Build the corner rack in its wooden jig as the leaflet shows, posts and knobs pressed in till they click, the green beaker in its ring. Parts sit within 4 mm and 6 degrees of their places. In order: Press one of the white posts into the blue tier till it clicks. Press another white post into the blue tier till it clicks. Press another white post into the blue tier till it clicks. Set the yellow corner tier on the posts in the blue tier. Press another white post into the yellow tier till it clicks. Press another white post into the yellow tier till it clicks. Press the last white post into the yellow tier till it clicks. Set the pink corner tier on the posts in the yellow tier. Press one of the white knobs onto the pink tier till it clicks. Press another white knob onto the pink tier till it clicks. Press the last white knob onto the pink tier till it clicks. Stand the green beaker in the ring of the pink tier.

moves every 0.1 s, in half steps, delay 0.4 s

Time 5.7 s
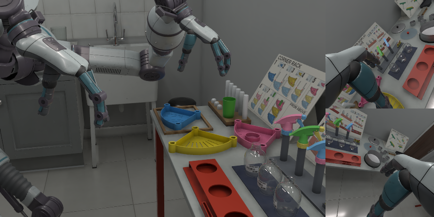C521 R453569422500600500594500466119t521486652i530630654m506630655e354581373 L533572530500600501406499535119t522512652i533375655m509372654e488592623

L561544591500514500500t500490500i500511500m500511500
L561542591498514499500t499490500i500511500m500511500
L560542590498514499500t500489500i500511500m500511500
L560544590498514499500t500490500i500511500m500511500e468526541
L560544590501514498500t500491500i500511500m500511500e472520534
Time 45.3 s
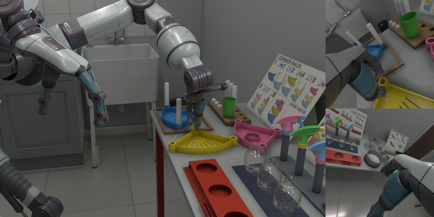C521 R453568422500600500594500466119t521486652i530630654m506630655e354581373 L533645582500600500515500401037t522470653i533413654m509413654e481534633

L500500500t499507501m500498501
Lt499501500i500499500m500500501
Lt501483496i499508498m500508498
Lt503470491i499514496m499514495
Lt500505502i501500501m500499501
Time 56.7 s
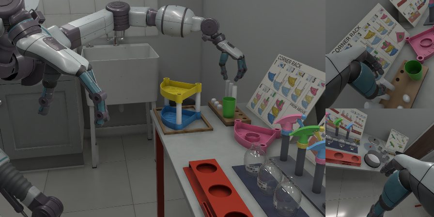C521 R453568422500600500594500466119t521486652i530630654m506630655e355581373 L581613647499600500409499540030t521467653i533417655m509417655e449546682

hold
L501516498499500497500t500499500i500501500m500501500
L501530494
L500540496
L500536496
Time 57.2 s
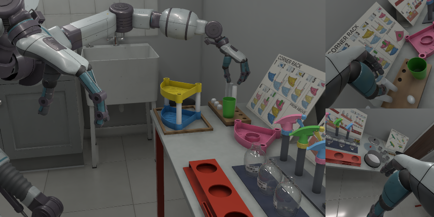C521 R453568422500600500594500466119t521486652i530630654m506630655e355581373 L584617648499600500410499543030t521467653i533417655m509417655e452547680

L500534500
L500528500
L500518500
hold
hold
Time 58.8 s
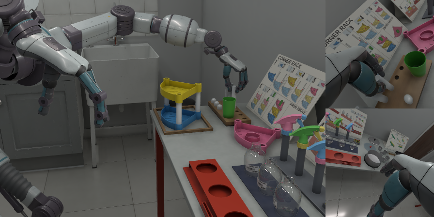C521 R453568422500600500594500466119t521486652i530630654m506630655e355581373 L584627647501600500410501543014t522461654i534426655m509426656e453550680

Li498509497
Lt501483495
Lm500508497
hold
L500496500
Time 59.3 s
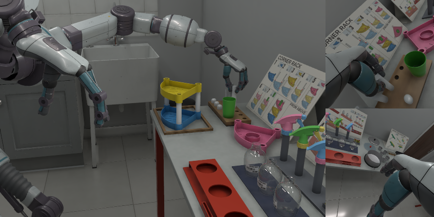C521 R453568422500600500594500466119t521486652i530630654m506630655e355581373 L584627647501600500410501543011t522458653i534426655m509427654e453551680

L500474500
L497448498
L486426489500506500500t502482494i498510497
L470418477500512500500t502483495i498509497
L450420463500520500500t502482494i498510497
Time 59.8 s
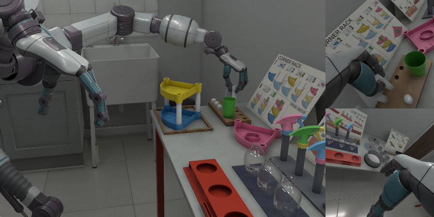C521 R453568422500600500594500466119t521486652i530630654m506630655e354581373 L584627647500600500410500543011t522458653i534426655m509427654e452550680

L434428450499528502500t502479493i498511496m499510496
L425436442499530502500t502477491i498513495m499511495
L423438439499530502500t502476491
L421442438501532503500
L421444438501534503500i497513495
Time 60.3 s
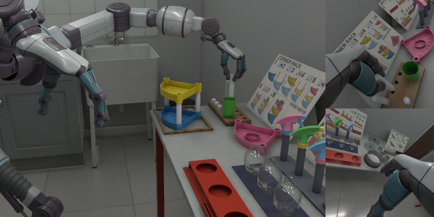C521 R453568422500600500594500466119t521486652i530630654m506630655e354581373 L577608642501600500415501552011t522458653i534426655m509427654e445547686

L420448435499532502500
L420450435498532503500
L417454433498532503500
L415460432501532503500
L414468429501532503500
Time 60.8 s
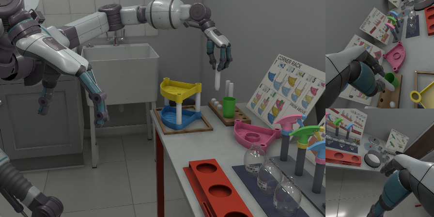C521 R453568422500600500594500466119t521486652i530630654m506630655e354581373 L559594628502600501430501572010t522458653i534427654m508428654e438548691

L413474428499532502500
L413480428498532503500e495506504
L413486431498530503500e499506502
L424494440498528503500e500502500
L440502452499522502500
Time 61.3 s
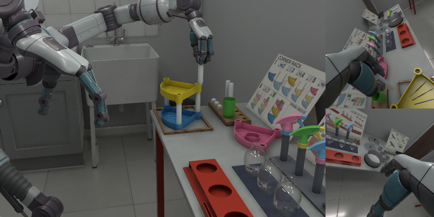C521 R453568422500600500594500466119t521486652i530630654m506630655e355581373 L538583611502600501453500588010t522458653i534427654m508428654e434549694

L464516471
L487528487499504502500
L498528499t502479492m500509496
L500518500499502502500t501484495i498510497m500507498
L500510500
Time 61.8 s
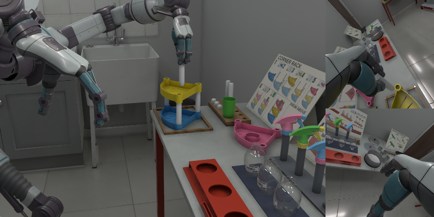C521 R453568422500600500594500466119t521486652i530630654m506630655e355581373 L518580596502600500476500597010t522458653i534427654m508428654e433550694

L500510500
Lm500507497
hold
L500500500
hold
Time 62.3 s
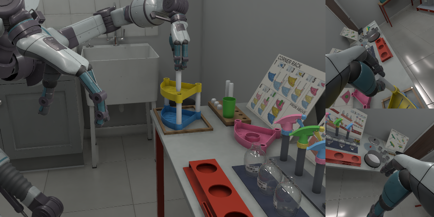C521 R453568422500600500594500466119t521486652i530630654m506630655e355581373 L516585594501600500478500598011t522458653i534426655m509428655e432552695

hold
L502500497
L504502493
L504506493
L502510497
L500512500
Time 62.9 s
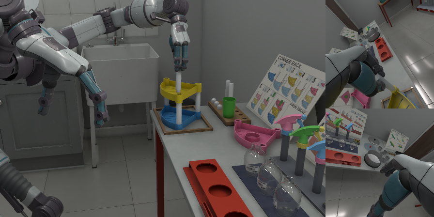C521 R453568422500600500594500466119t521486652i530630654m506630655e355581373 L516586594501600500478501598011t522458653i534427655m509428655e432552695

L499512502
L499512502
L500514500
L501514498
L500512500
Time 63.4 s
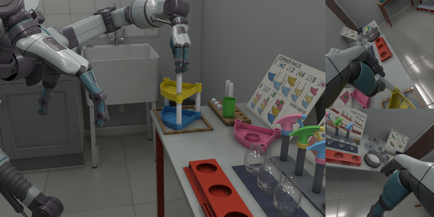C521 R453568422500600500594500466119t521486652i530630654m506630655e355581373 L517588593501600500478500598011t522458653i534427655m509428655e433552695

L500510500
L500514500t501482494i498511496
L502518501t502479493i498512495m500508496
L502522501t502477492i498513495m500509496
L502502501t502476492i497514495m499510496
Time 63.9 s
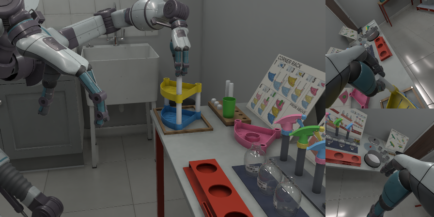C521 R453568422500600500594500466119t521486652i530630654m506630655e355581373 L516590593501600500478501598011t522458653i534427655m509428655e433553695

Lt502475491i498512496m499511495
hold
hold
hold
hold
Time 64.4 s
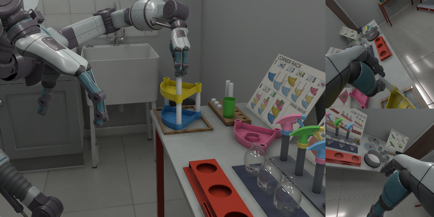C521 R453568422500600500594500466119t521486652i530630654m506630655e355581373 L517591593501600500478501598010t522458653i534427654m509428654e433553695

Lt502483494i498508497m500508496
Lt500495499i499502499m500502499
Lt500501500i500499500m500499500
L500500500
Li500499500m500499500
Lt500500499i500499500m500499500
Lt500502500i500496500m500496500
Lt500507500i500492500m500490500
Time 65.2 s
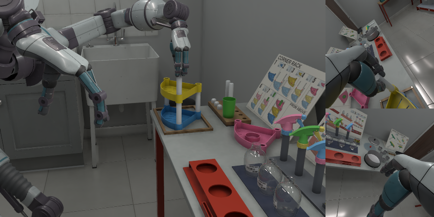C521 R453568422500600500594500466119t521486652i530630654m506630655e355581373 L517591593501600500478501598012t522460653i534426654m509427654e433553695

Lt500507500i499493500m500490500
Lt500506500m500495500
Lt500501500
Lt500498500
hold
hold
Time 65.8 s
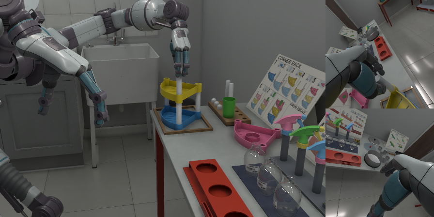C521 R453568422500600500594500466119t521486652i530630654m506630655e355581373 L517591593501600500478501598027t522466653i534419654m509418654e433553695

L500474500t500501500i500499500m500499500
L503448502500498500500
L519434519500492500500
L538444537500486500500
L559474557500480500500
L570504569502476501500
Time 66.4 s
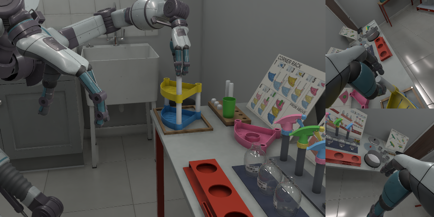C521 R453568422500600500594500466119t521486652i530630654m506630655e355581373 L517588593501600500478501598029t522467653i534417654m509417654e433552695

L575530576502472501500
L574542575500470500500
L571548576500470500500
L572550577501470498500
L574550578501470498500
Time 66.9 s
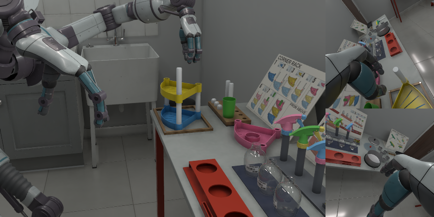C521 R453568422500600500594500466119t521486652i530630654m506630655e355581373 L531581607500600500460500592031t522468653i534417655m509417654e433549694

L574552578503470499500
L575550576503470499500
L575550576502468497500
L574550575502468497500e518504490
L572550577502470497500
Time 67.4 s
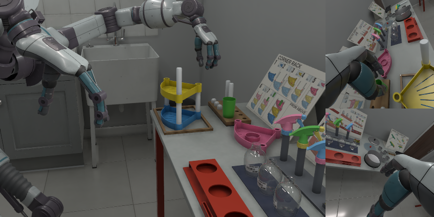C521 R453568422500600500594500466119t521486652i530630654m506630655e355581373 L548592625499600499440500580031t522468653i534417655m509417654e434552694

L574550578501470498500
L574548575501470498500
L566544568503472499500
L556540558504474498500
L539538540502482497500
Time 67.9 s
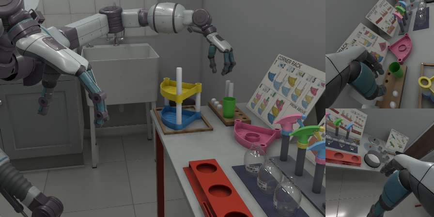C521 R453568422500600500594500466119t521486652i530630654m506630655e355581373 L567604644499600499421500561031t522468653i534417655m509417654e439551691

L521536522
L508526510
hold
hold
hold
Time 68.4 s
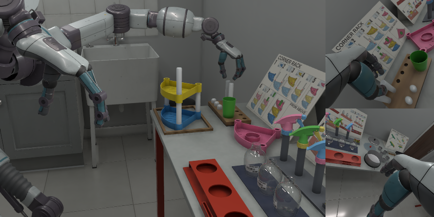C521 R453568422500600500594500466119t521486652i530630654m506630655e355581373 L581616659499600499410499543031t522468653i534417655m509417654e448549684

L503514499t500499500i500501500m500501500
L504528498t500497500
L504536498503500499500t500492498i500504499m500503499
L504532498t500499500i500501500m500500501
L500530500500500500500m500500501
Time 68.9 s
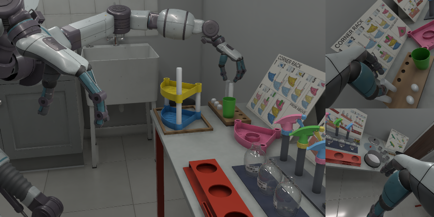C521 R453568422500600500594500466119t521486652i530630654m506630655e355581373 L582617659500600500410500543031t522468653i534417655m509417654e448550684

L500526500t500504501
L500516500
hold
hold
Lt500499500i500501500m500502500
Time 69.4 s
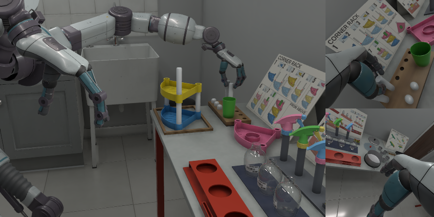C521 R453568422500600500594500466119t521486652i530630654m506630655e355581373 L582625659500600500410500543026t522465653i534418654m509418655e450552683

Lt500495500i500505500m500506500
L500502500
Li500505500m500506500
Lt500497500i500505500m500506500
Lt500497500i500505500m500506499
Lt500501500i500505500m500500499
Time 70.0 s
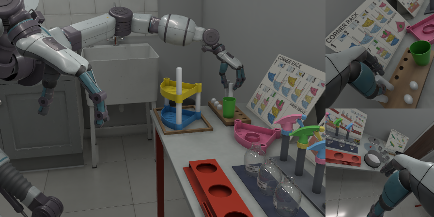C521 R453568422500600500594500466119t521486652i530630654m506630655e355581373 L582627659500600500410500543022t522464653i534421655m509421655e450552683

Li500505500
Lt500495499i499502499m500503499
Lt501484496i499505498m500508498
Lt501483496m500508498
Lt502482495i499507498m499509497
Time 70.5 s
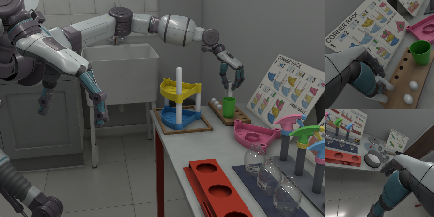C521 R453568422500600500594500466119t521486652i530630654m506630655e355581373 L582627658500600500410500543016t522463653i534428655m509426654e450552683

Lt501482495i498508497m499509496
Lm499510496
hold
L500496500
L500476500
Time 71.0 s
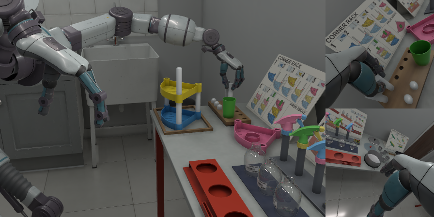C521 R453568422500600500594500466119t521486652i530630654m506630655e355581373 L583627658500600500410500543011t522460653i534428655m509428655e450552683

L498452499
L489430491500502500500
L477420484500508500500
L459424471500518500500
L443432458500528500500t502480493i498509496m499510495
L433436452499532502500t502478492i498510496m499511494
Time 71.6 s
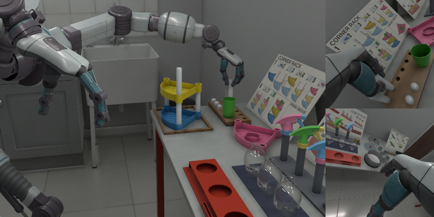C521 R453568422500600500594500466119t521486652i530630654m506630655e355581373 L582619658500600500410500544011t522460653i533428655m509428655e448550684

L430434450499532502500t502475491i498512496m499513494
L429432447499532502500m500512494
L429434447501532503500t502477492
L431434448500534504500i498512495
L431436448498534503500
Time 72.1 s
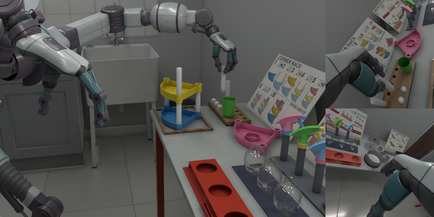C521 R453568422500600500594500466119t521486652i530630654m506630655e355581373 L568600648501600501422501562011t522459653i533428654m508428654e439550691

L431442448498532503500
L433454452498528503500
L443470458499522502500
L455490466501518503500
L475510480
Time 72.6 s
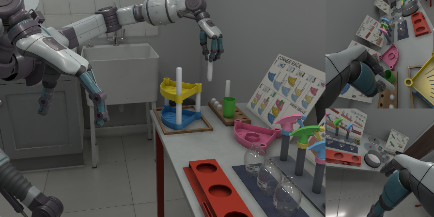C521 R453568422500600500594500466119t521486652i530630654m506630655e355581373 L552585637501600501440500580010t522459653i534428654m509428654e434551694

L491522492
L500524500
L500516500497502501500
L500510500
L500508500
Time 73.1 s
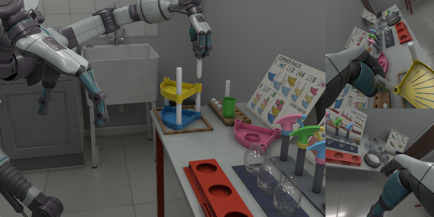C521 R453568422500600500594500466119t521486652i530630654m506630655e355581373 L540581629501600501453499588010t522459653i534428654m509428654e431553696

hold
hold
hold
hold
L498502503
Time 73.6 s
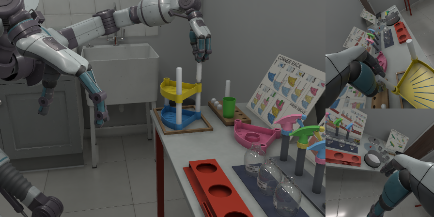C521 R453568422500600500594500466119t521486652i530630654m506630655e355581373 L540585629500600500454500589010t522459653i534428654m509428654e431554696

L498504503
L499508502
L500510500
L500514500
L500514500
L500512500
L499512502
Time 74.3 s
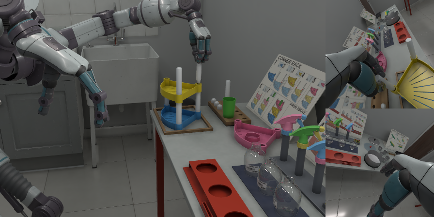C521 R453568422500600500594500466119t521486652i530630654m506630655e355581373 L540587629500600500454500589010t522459653i534428654m509428654e431555696

L499512502
L500512500
L500512500
L500514500
L500518500
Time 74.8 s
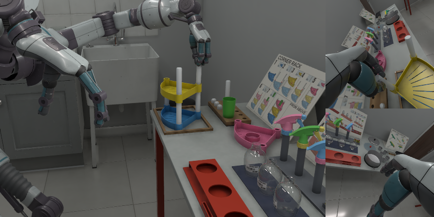C521 R453568422500600500594500466119t521486652i530630654m506630655e355581373 L540590629500600500454500589010t522459653i534428654m509428654e430556697

L502524501
L502528504
L503502502
hold
hold
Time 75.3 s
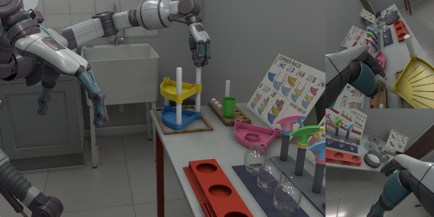C521 R452568422500600500594500466119t521486652i530630654m506630655e355581373 L540591629501600500454500589010t522459653i534428654m509428654e430557697

hold
L499502502
hold
Lt501488496i499506498m500506497
Lt500501500i500501500m500501500
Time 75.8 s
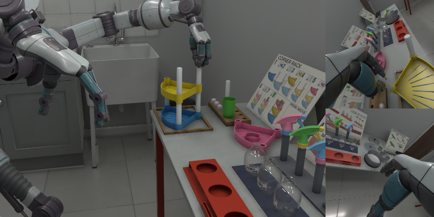C521 R453568422500600500594500466119t521486652i530630654m506630655e355581373 L540591629500600500454500589010t522459653i534428654m509428654e430557697

Li500499500m500499500
hold
Lt500500499i500499500m500499500
Lt500501500i500499500m500499500
Lt500505500i500495500m500494500
Lt500507501i500491500m500490500
Lt499505500i499491500m500490500
Lt499501500i499496500m500496500
L500498500
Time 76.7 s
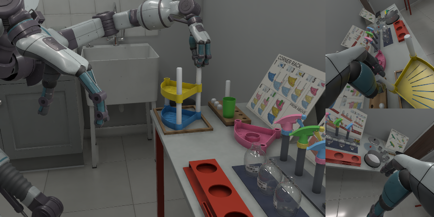C521 R453568422500600500594500466119t521486652i530630654m506630655e355581373 L540591629500600500454500589016t522462653i535426654m509426654e430557697

Lm500502500
hold
hold
L500476500t500501500i500499500m500499500
L501452503
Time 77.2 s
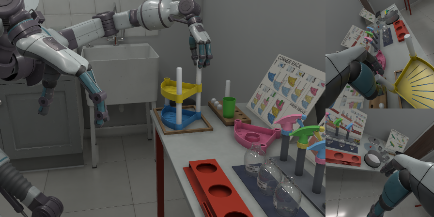C521 R453568422500600500594500466119t521486652i530630654m506630655e355581373 L540591629500600500454500589029t521467653i534417654m509417654e430557697

L513436513500498500500
L528442527502496501500
L550470549502496501500
L564508565500494500500
L567542571500492500500
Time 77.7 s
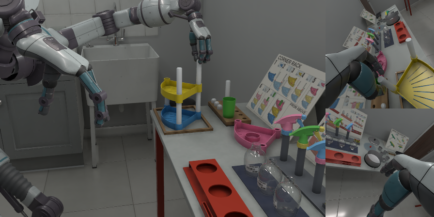C521 R453568422500600500594500466119t521486652i530630654m506630655e355581373 L541583630500600500454500589030t521467653i534417654m509417654e431554696

L563558566501492498500
L557568563503492499500
L556568562503492499500
L556568562503492499500
L559568561501494498500
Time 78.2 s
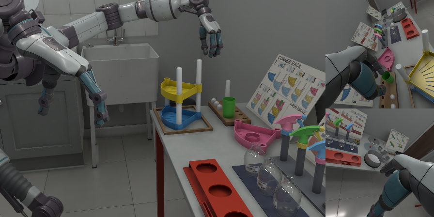C521 R453568422500600500594500466119t521486652i530630654m506630655e355581373 L554584643499600500449500586030t521467653i534417654m509417654e436547692

L557570563501494498500
L557568560501492498500
L550562556503492499500
L544554548503494499500
L530546532
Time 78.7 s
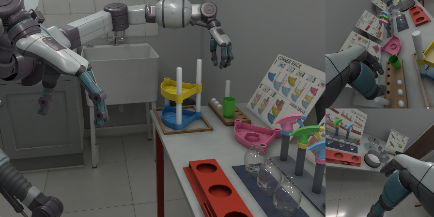C521 R453568422500600500594500466119t521486652i530630654m506630655e355581373 L570602660499600499444500583030t521467653i534417654m509417654e448547683

L517540518502498497500
L505526508
hold
hold
hold
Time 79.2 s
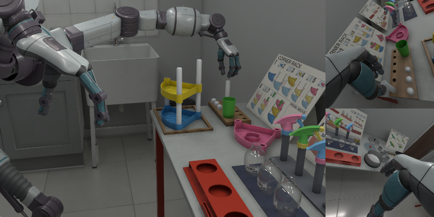C521 R453568422500600500594500466119t521486652i530630654m506630655e355581373 L580616671499600500441500580030t521467653i534417654m509417654e459552675

L505514496t500499500i500501500m500501500
L506528494t500498500
L505536496t501493498i499503499m500503499
L501534498t500499500i499500500m500501500
L500530500t500501500i500500501
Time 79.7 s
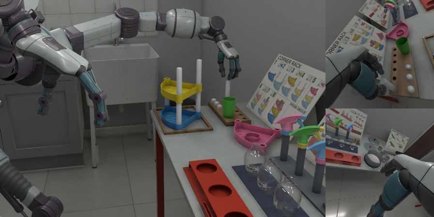C521 R453568422500600500594500466119t521486652i530630654m506630655e355581373 L580617671500600500440500580030t521467653i534417654m509417654e459553675

L498526499i501499501m500499501
L500516500
Lt500501501
hold
Lt500500501i500503500m500502500
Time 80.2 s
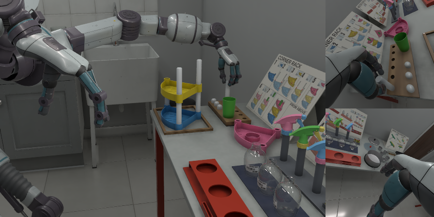C521 R453568422500600500594500466119t521486652i530630654m506630655e355581373 L581625670500600500440500580027t521465653i533417655m509418654e460556675

Lt500496500i500506500m500505500
L500502500t500494500i500506500m500505500
Lt500494500i500506500m500505500
Lt500495500i500506500m500505500
Lt500495500i500506500m500506500
Lt500500499i500507499m500500499
